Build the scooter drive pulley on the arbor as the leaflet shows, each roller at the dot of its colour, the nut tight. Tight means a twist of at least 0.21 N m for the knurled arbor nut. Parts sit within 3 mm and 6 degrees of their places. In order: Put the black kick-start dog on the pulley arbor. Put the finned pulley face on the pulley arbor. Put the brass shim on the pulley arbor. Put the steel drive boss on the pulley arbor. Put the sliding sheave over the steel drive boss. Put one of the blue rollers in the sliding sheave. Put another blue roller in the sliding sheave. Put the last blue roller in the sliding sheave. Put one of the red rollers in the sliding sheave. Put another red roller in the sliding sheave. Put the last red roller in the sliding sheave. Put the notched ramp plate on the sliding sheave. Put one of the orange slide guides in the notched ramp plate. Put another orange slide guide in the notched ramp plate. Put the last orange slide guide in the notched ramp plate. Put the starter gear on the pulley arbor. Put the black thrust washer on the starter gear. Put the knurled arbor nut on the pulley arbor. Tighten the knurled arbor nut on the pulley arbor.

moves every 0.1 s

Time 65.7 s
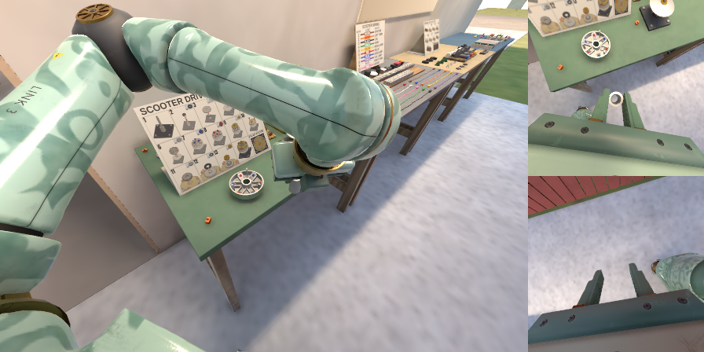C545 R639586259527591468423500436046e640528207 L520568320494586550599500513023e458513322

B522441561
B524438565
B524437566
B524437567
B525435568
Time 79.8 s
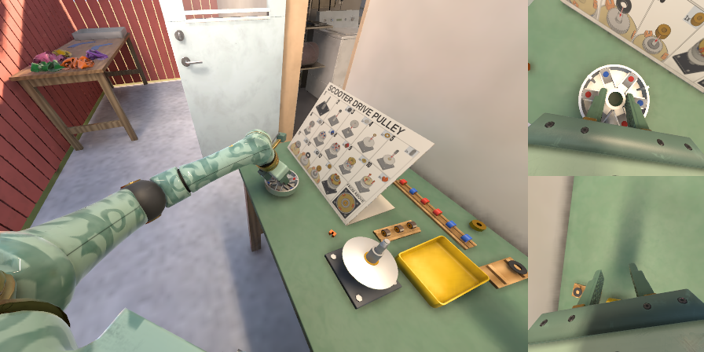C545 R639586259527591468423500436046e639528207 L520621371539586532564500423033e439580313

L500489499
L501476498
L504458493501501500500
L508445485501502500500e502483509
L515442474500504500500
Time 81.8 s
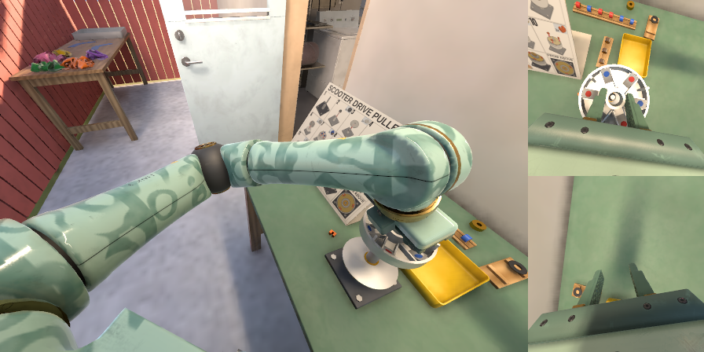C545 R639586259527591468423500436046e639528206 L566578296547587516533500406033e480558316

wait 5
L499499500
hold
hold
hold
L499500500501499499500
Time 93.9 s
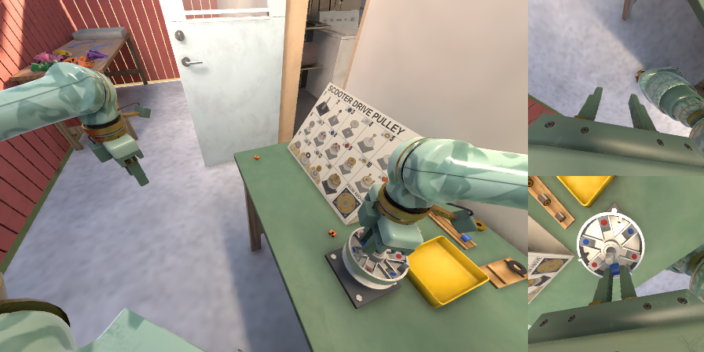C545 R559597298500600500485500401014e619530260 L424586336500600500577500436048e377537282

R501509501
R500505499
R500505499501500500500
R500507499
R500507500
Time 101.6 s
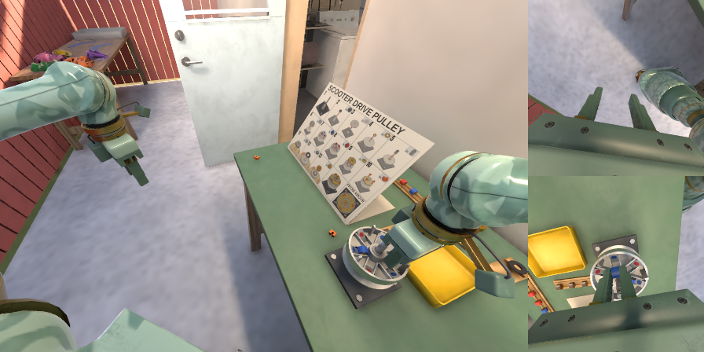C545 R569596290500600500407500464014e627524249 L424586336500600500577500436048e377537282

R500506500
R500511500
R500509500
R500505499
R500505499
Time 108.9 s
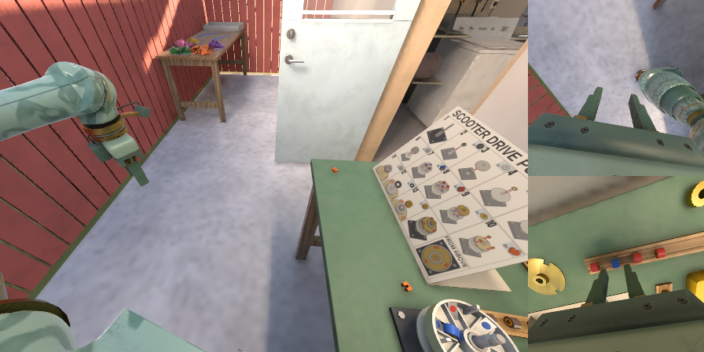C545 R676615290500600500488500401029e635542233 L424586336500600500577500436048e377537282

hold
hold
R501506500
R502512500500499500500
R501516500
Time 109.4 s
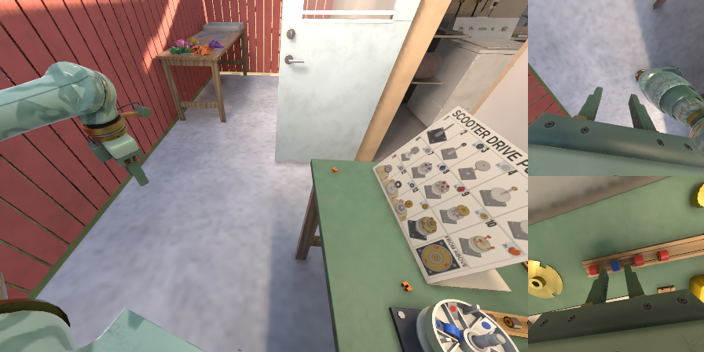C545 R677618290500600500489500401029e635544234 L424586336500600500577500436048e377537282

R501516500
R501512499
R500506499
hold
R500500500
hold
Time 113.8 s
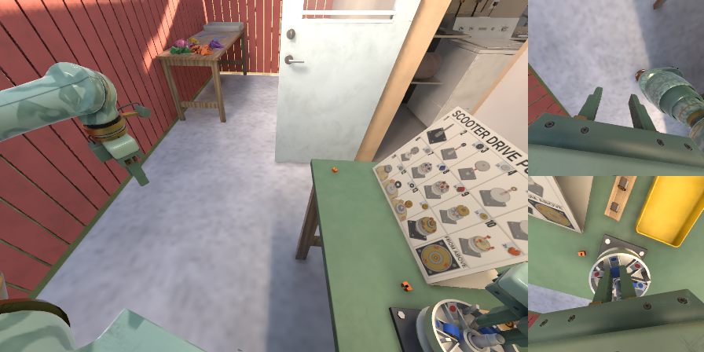C545 R597599263500600500548500412014e640536206 L424586336500600500577500436048e377537282

R500503499
R500505499
R500507500
R500507500
R500506500
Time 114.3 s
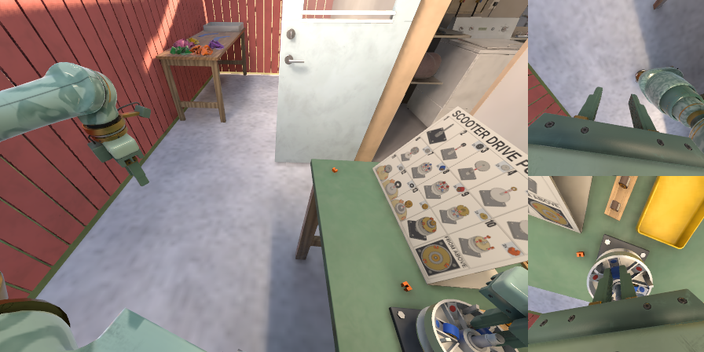C545 R597602263500600500549500413014e640537205 L424586336500600500577500436048e377537282

hold
hold
hold
R500500500500500500510
R500500500500500500504
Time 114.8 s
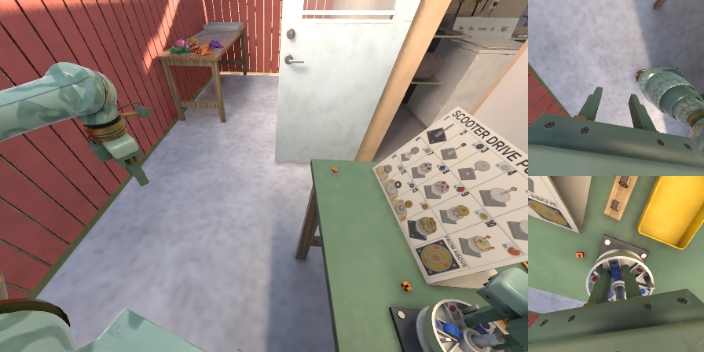C545 R597603263500600500549500413024e640537206 L424586336500600500577500436048e377537282

hold
hold
R500494499
R500485499
R501471499
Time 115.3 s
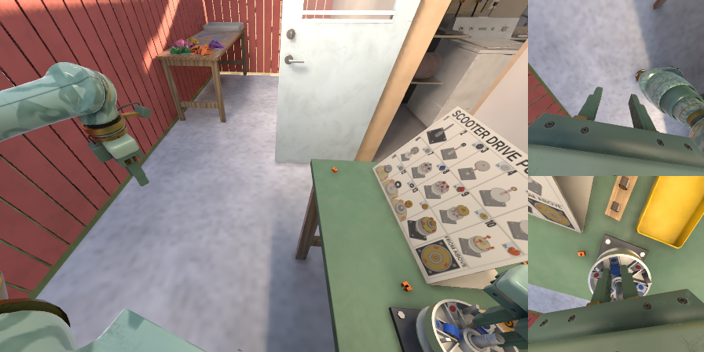C545 R597598263500600500548500413018e640537205 L424586336500600500577500436048e377537282

R503458499499501500500
R512461497499503500511
R527477495500506500500
R543497492500509500500
R556512490499512500500
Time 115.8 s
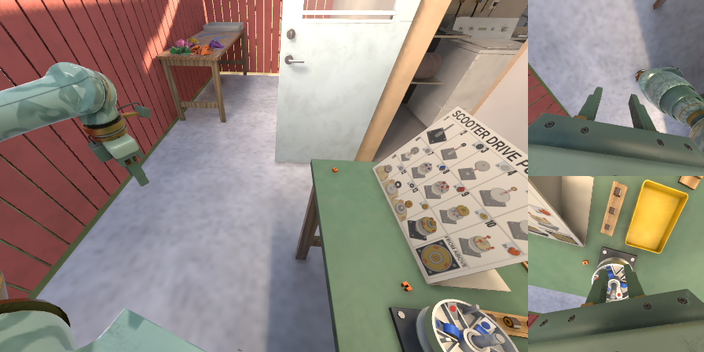C545 R611587261500600501539501408029e639535196 L424586336500600500577500436048e377537282

R564520492499514500500
R565522496500514500500
R565523503500514499500
R565524511500515499500
R563524520500515499500
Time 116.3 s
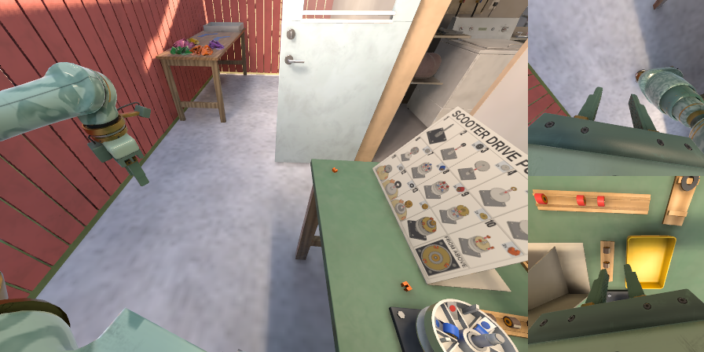C545 R646599263498600500512500401029e638538190 L424586336500600500577500436048e377537282

R559523528500514499500e507497538
R556523532500513499500e506496549
R553523533501513499500
R541523526501511498500
R524522516501506498500
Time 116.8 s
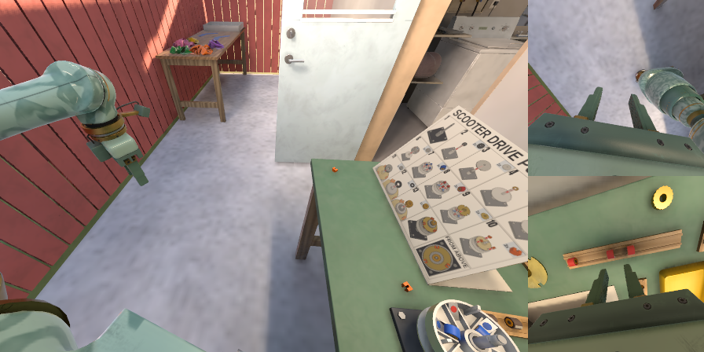C545 R673611277498600499490499401029e639538215 L424586336500600500577500436048e377537281

R511515507
R503507502501501499500
R501502501
R500500501500500499500
hold
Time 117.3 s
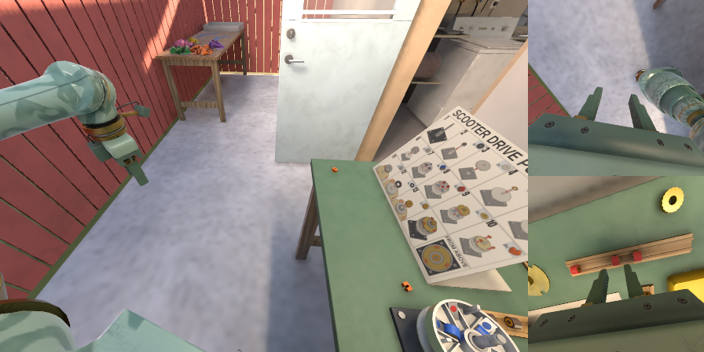C545 R674614278500600500488500401029e639540219 L424586336500600500577500436048e377537282

hold
hold
R501506499
R501513499
R501517499
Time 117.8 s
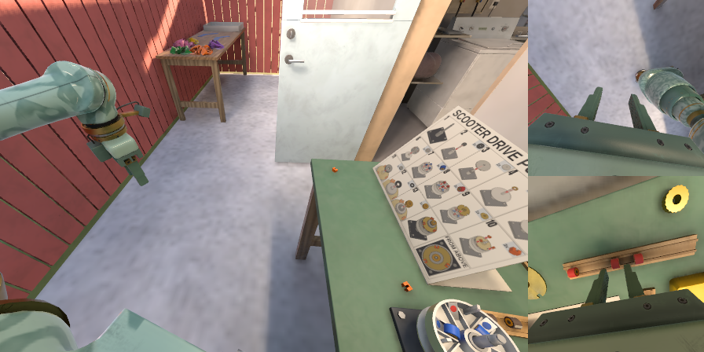C545 R675618278500600500488500401029e639541219 L424586336500600500577500436048e377537282

R501517499
R500512499
R500506500
hold
hold
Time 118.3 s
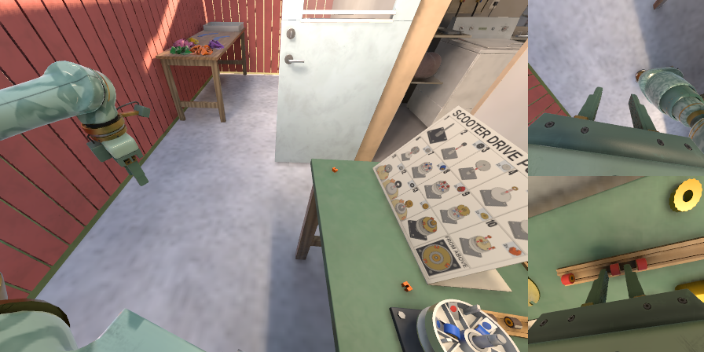C545 R675623278500600500488500401029e638543221 L424586336500600500577500436048e377537282

R500500500500500500471
hold
hold
hold
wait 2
R499489499
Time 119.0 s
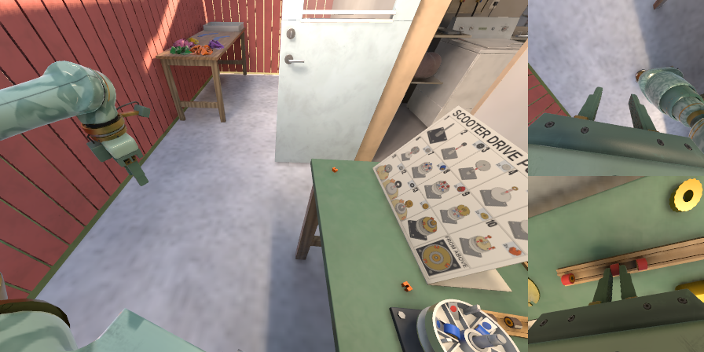C545 R675622278500600500488500401014e638543221 L424586336500600500577500436048e377537282

R498477498500501500500
R490464494500506500500
R479457488500512500500
R463461480500519500500
R450470474500526501500
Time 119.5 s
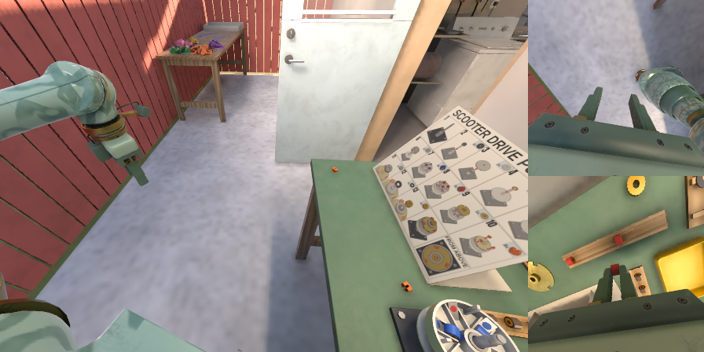C545 R663604272501600501466501406014e640537207 L424586336500600500577500436048e377537282

R442475472500530502500
R439478473500532502500
R437479479499532502500
R435478486499532502500
R434478494499532502500
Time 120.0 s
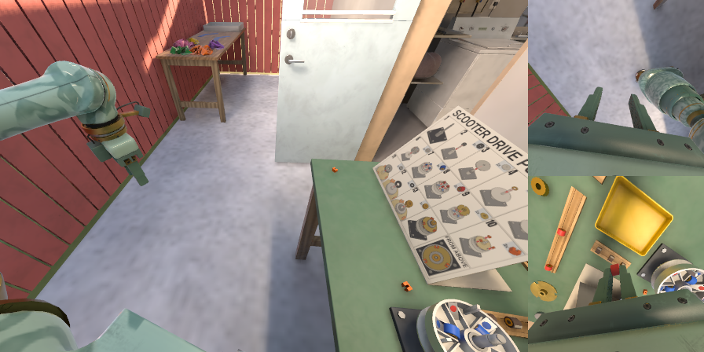C545 R629591261501600501419502441014e638537189 L424586336500600500577500436048e377537282

R433479500499533502500
R434479506500532502500e505484529 Le500499500
R435480510500530503500e503478539
R443486511500526503500e502477541
R452496509500522502500
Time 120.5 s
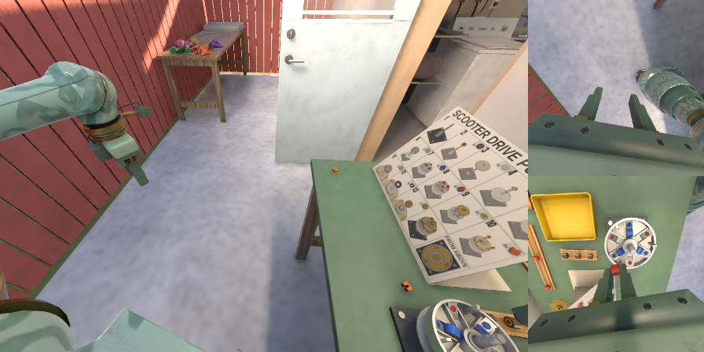C545 R597582265501600501400501492014e639529205 L424586336500600500577500436048e377537282

R469514505500514502500
R484530502500507502500
R494532501
R498524500
R499513500
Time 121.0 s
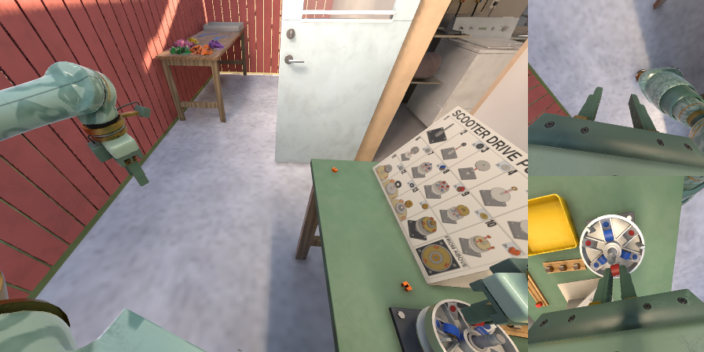C545 R590595266500600500400500502014e639530214 L424586336500600500577500436048e377537282

hold
R500501500
hold
hold
hold
R500504499
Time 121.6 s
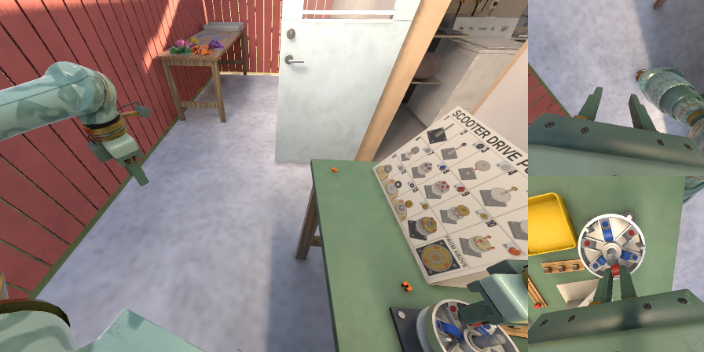C545 R590596267500600500400500502014e639531214 L424586336500600500577500436048e377537282

R501508498500501500500
R501507499
R500505500
R499505500
R500507500
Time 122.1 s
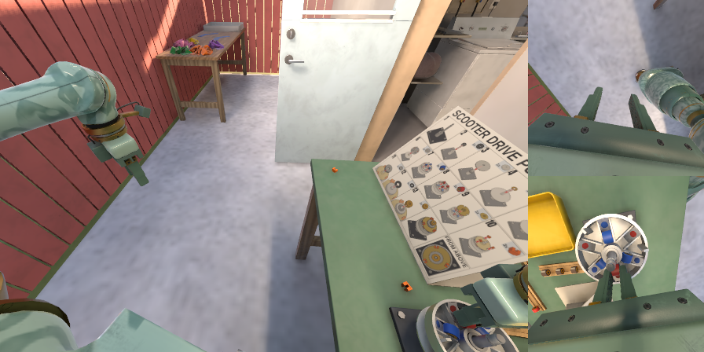C545 R590599266500600500400500503014e639532214 L424586336500600500577500436048e377537282

R500507499
R500506499
hold
hold
hold
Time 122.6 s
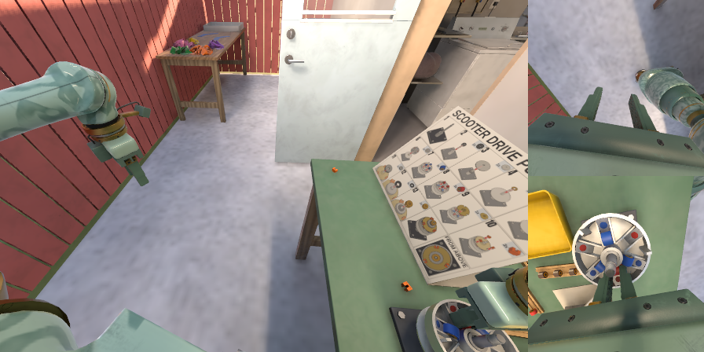C545 R591602266500600500400500503014e639534215 L424586336500600500577500436048e377537282

R500500500500500500510
R500500500500500500504
hold
hold
R500495500
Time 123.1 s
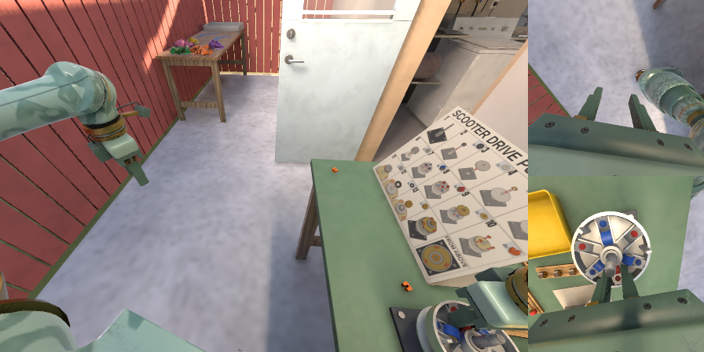C545 R591602266500600500400500503018e639534215 L424586336500600500577500436048e377537282

R500486499
R500473499
R500459499
R500457499
R500467499
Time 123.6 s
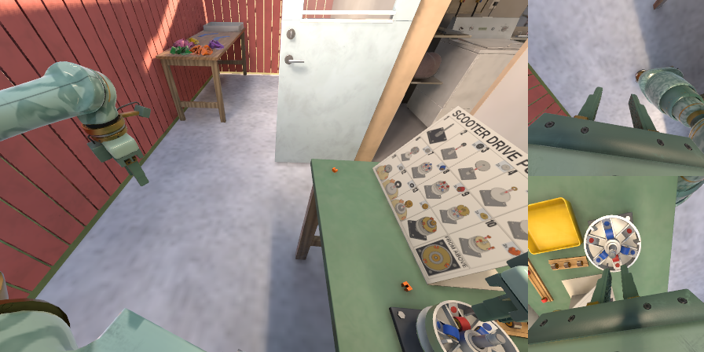C545 R591586266499600501400499502018e639528212 L424586336500600500577500436048e377537282

R500481500
R500492500
hold
hold
hold
B504501501
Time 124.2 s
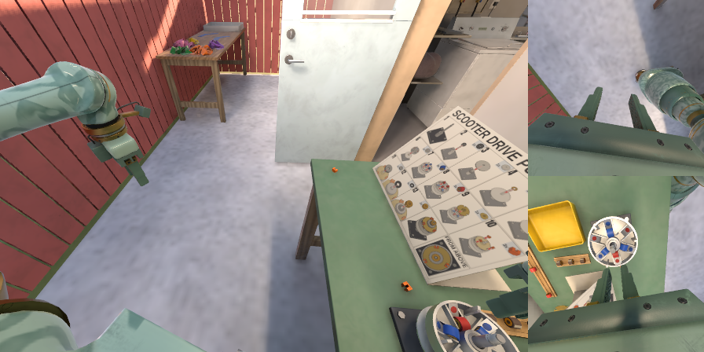C545 R590581266499600500400499503018e639526212 L424586336500600500577500436048e377537282

B510503501
B516505500
B521507500
B524508501
B524508501
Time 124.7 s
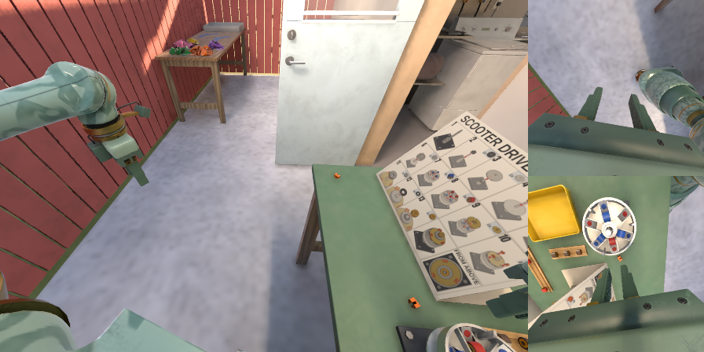C545 R590581266499600500400499502018e639526212 L424586336500600500577500436048e377537282

B523507500
B520506500
B515505500
B508502500
hold
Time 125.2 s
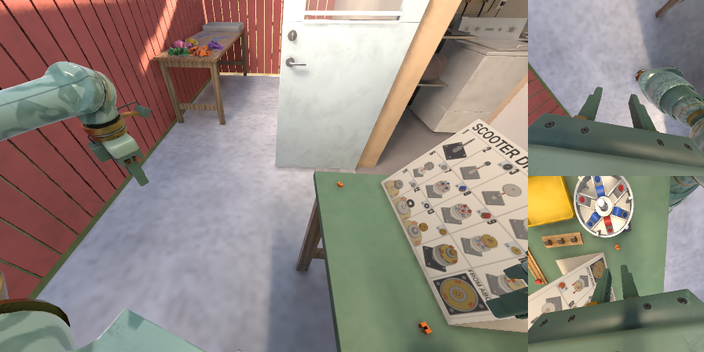C545 R591581266499600500400499502018e639525212 L424586336500600500577500436048e377537281

hold
hold
hold
R501490499500501500500
R506480496500503500511
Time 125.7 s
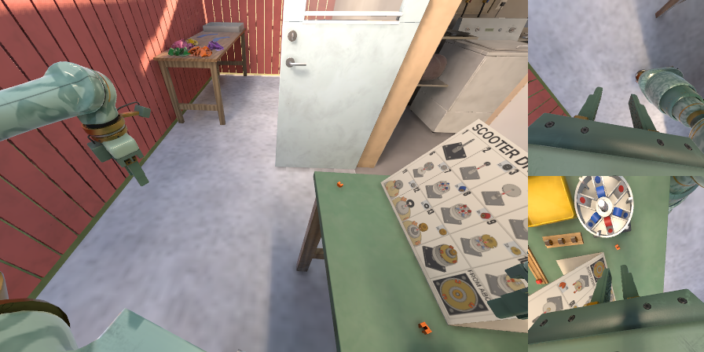C545 R591579266499600500400499503018e639525212 L424586336500600500577500436048e377537281

R520474490500510500500
R535474483500517500500
R549481476500524500500
R558491472499529500500
R563497474499532500500
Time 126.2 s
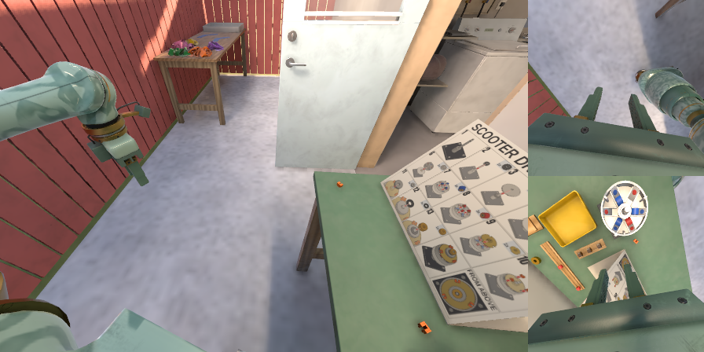C545 R611569257499600501407498537029e638532191 L424586336500600500577500436048e377537282

R564499479499534499500
R566500490499535499500
R566500502499536499500
R565500517499537500500
R560501529499535500500
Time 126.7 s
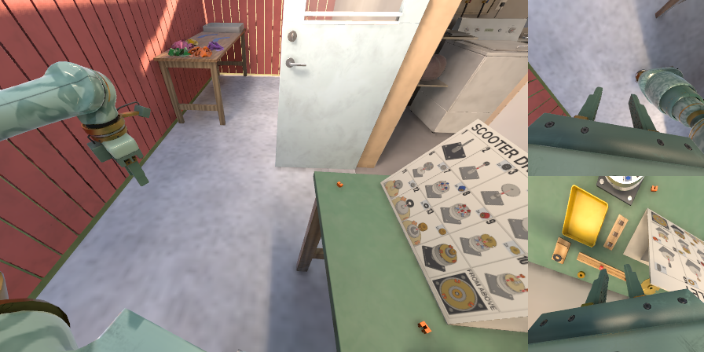C545 R646568255498600500450499586029e637536187 L424586336500600500577500436048e377537282

R555506538500533499500e506478540
R549513543500531498500e504477546
R543527540500526498500e503488546
R536543534501521498500e502500542
R526556525501516499500
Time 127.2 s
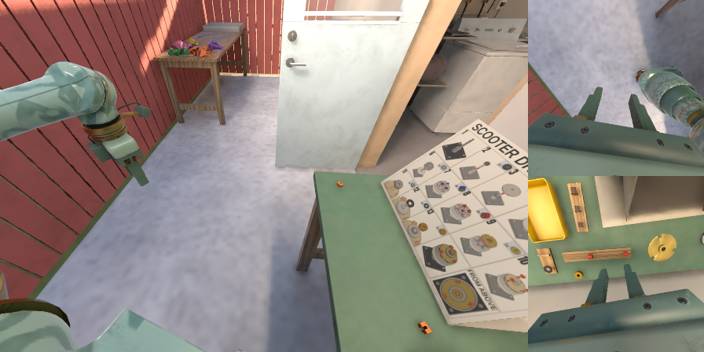C545 R671580275498600499500501600029e639528211 L424586336500600500577500436048e377537281

R517562517501511498500
R510564510501507498500
R506560505
R503546502501501499500
R501530500
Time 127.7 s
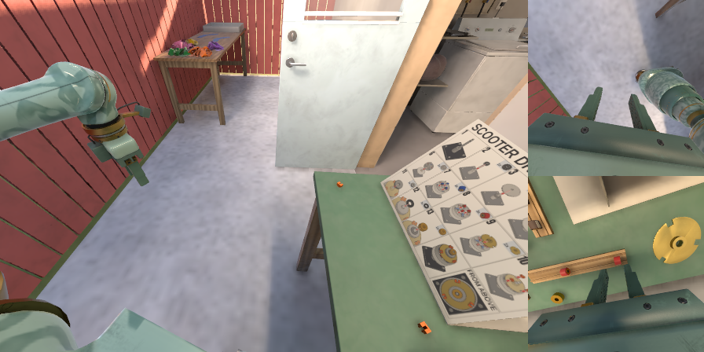C545 R676611280499600499512501599029e638538222 L424586336500600500577500436048e377537282

R500514500
R500505500
hold
hold
hold
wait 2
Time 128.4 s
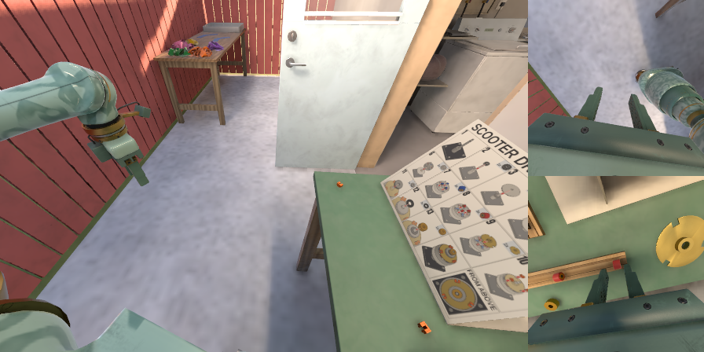C545 R677615281500600500512500599029e638539223 L424586336500600500577500436048e377537282

R500500498
hold
hold
hold
R500506501
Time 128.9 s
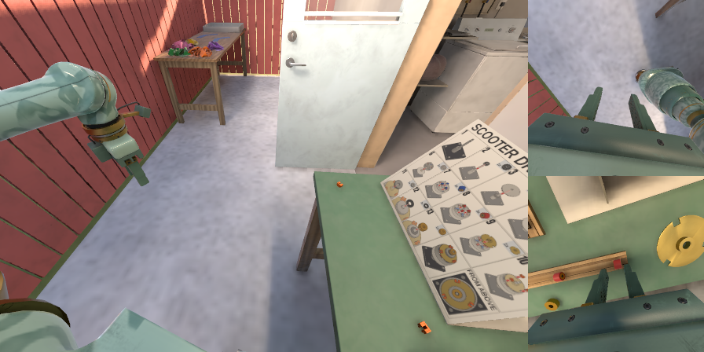C545 R677615280500600500512500599029e638539223 L424586336500600500577500436048e377537282

R500512502
R500516502
R499516501
R499511500
R500506500
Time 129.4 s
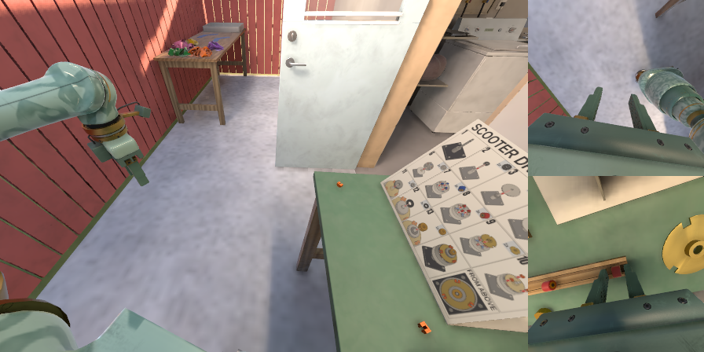C545 R677622281500600500512500599029e638543225 L424586336500600500577500436048e377537282

hold
hold
R500500499501501500471
hold
R500499500500500500500
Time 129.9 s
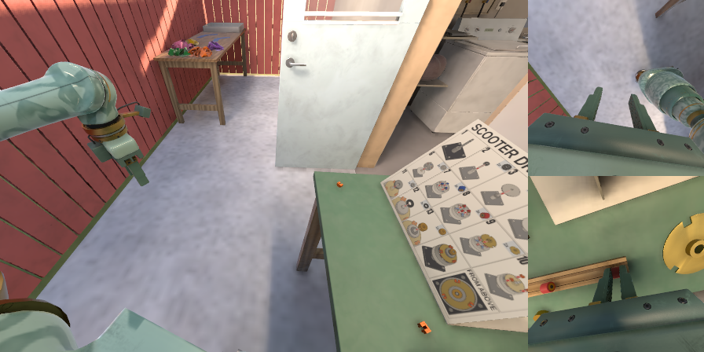C545 R677623281500600501513499599014e638543225 L424586336500600500577500436048e377537282

R500499500
hold
hold
R500490499
R500479499
R500462500e502482492
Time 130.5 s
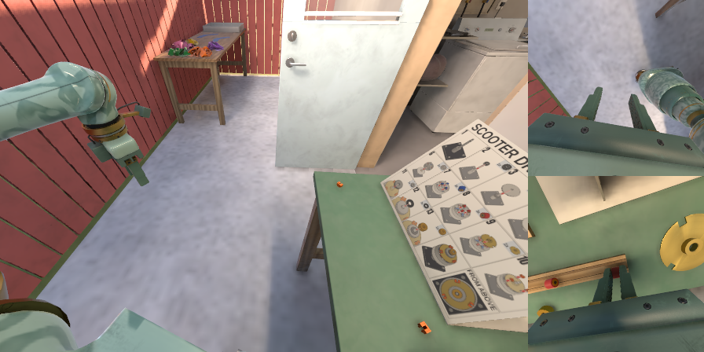C545 R677619281500600501513500599014e638541224 L424586336500600500577500436048e377537282

R500448500e502476492
R500441498
R497444495
R489458485499498500500
R480474474499496500500
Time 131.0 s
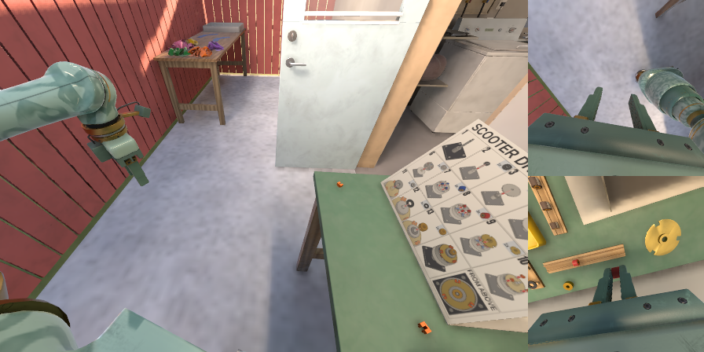C545 R675592278500600501511499599014e639531215 L424586336500600500577500436048e377537282

R470483462500495500500
R462488452500493500500
R458491449499493501500
R456492449498493501500
R454491454498492501500
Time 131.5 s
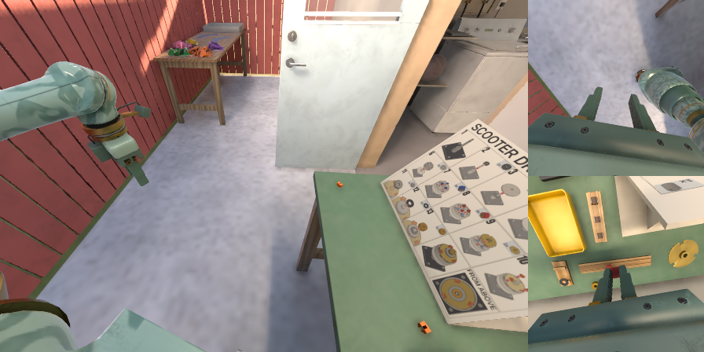C545 R655585254501600501499499600014e636538184 L424586336500600500577500436048e377537282

R450490459499491501500
R443489472499491501500e487514474
R439488487498490501500e496504491
R439489506498490502500e506492511
R441490522499490502500e515482530
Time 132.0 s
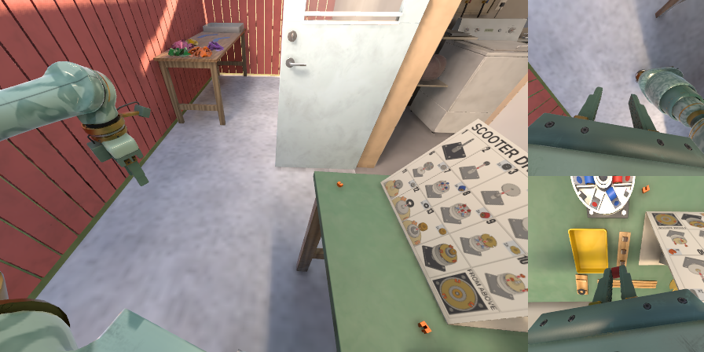C545 R624579244501600501482499598014e632543174 L424586336500600500577500436048e377537282

R446490534500491502500
R448491541500492501500
R451491545500492501500
R452491546501492502500
R456493542501493502500
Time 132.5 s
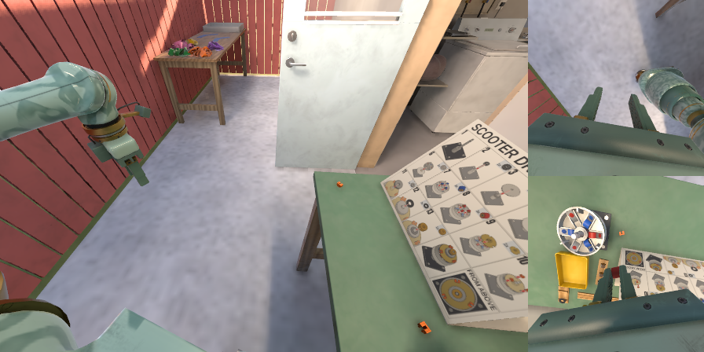C545 R597574265501600500467500594014e639527207 L424586336500600500577500436048e377537282

R463498535501494501500
R475505523501496501500
R487510511
R495508504
R499503501500499501500
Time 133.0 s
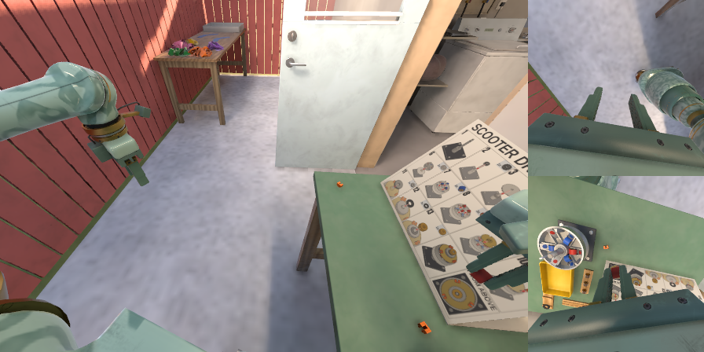C545 R586576276500600500462500592014e637523225 L424586336500600500577500436048e377537282

hold
R499499499500500500500
hold
R500500499
B499500499
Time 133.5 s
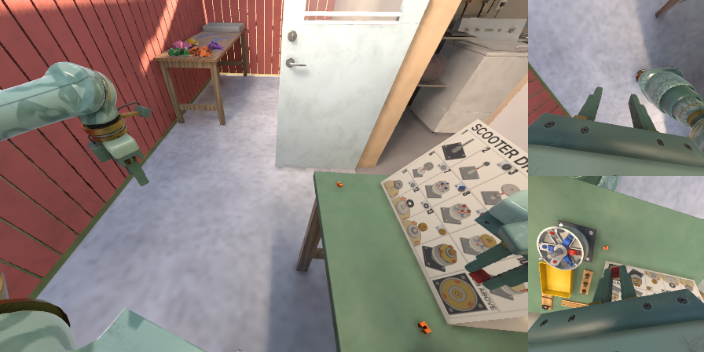C545 R586576276500600500461500592014e637523225 L424586336500600500577500436048e377537282

B494497489
B483494473
B472491457
B465488445
B462487441
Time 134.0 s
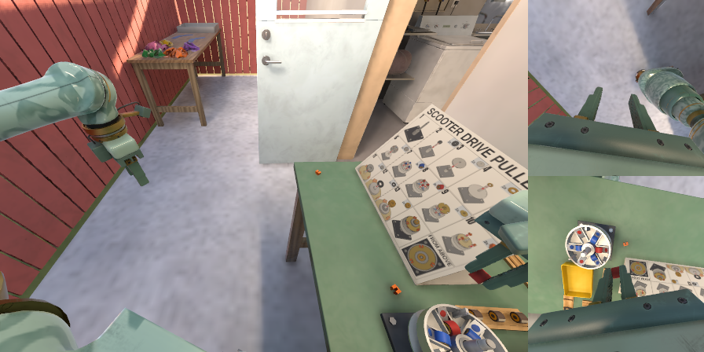C545 R586576276500600500461500592014e637523225 L424586336500600500577500436048e377537282

B464488444
B471490454
B481493470
hold
hold
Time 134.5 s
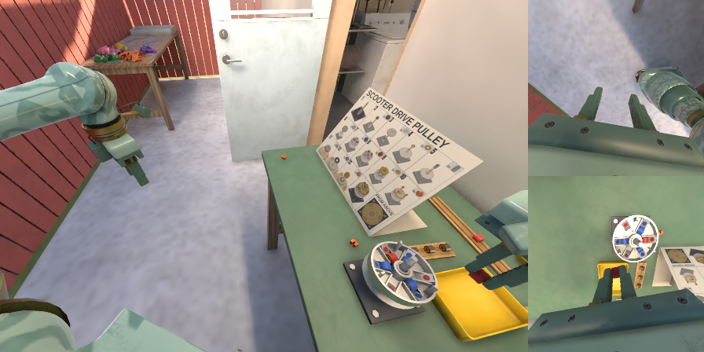C545 R586576276499600501461499592014e636523225 L424586336500600500577501436048e377537283

hold
hold
hold
hold
hold
